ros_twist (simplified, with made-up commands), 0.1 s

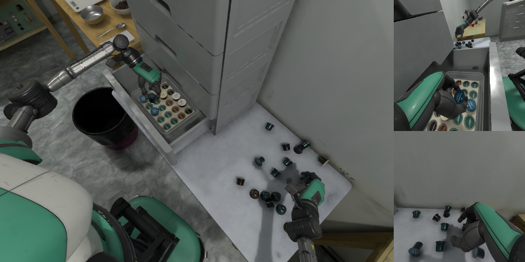R 567 -356 109, 40 44 -81, 85 -50 15, 22, tips 15 21 124, 15 73 125, 6 43 74, -10 40 66, -21 39 60. L 515 251 131, -32 -18 -93, -35 94 -6, 13, tips 15 -27 124, 15 -66 125, 7 -45 63, -10 -43 56, -22 -42 51. Base. Camera 235 -205 850, 33 28 -90, 60 -80 -3

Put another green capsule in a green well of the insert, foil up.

right_twist: {linear: {x: 0.053, y: -0.204, z: -0.099}, angular: {x: 0.01, y: 0.31, z: -0.14}}
right_gripper: {position: 0.022}
right_thumb: {thumb_x: 0.000, thumb_y: 0.000, thumb_z: 0.000}
right_index: {index_x: 0.000, index_y: 0.000, index_z: 0.000}
right_middle: {middle_x: 0.000, middle_y: 0.000, middle_z: 0.000}
right_ring: {ring_x: 0.000, ring_y: 0.000, ring_z: 0.000}
right_little: {little_x: 0.000, little_y: 0.000, little_z: 0.000}
left_twist: {linear: {x: 0.040, y: 0.038, z: -0.074}, angular: {x: 0.27, y: -0.61, z: -0.39}}
left_gripper: {position: 0.000}
left_thumb: {thumb_x: 0.000, thumb_y: 0.000, thumb_z: 0.000}
left_index: {index_x: 0.000, index_y: 0.000, index_z: 0.000}
left_middle: {middle_x: 0.000, middle_y: 0.000, middle_z: 0.000}
left_ring: {ring_x: 0.000, ring_y: 0.000, ring_z: 0.000}
left_little: {little_x: 0.000, little_y: 0.000, little_z: 0.000}
cmd_vel: {linear: {x: 0.000, y: 0.000}, angular: {z: 0.00}}
